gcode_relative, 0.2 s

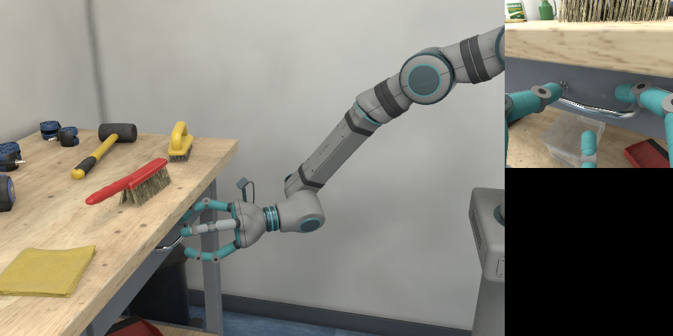R 61 -737 804, 42 -90 -8, -79 -32 -53, 75, tips 0 -48 179, 40 24 179, -41 24 179. Camera 1055 -302 1394, -89 -25 -37, -26 96 -2

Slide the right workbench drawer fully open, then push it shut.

G91 G1 X-15.8 Y35.2 Z3.2 A0.0 B0.0 C0.0 S79.3
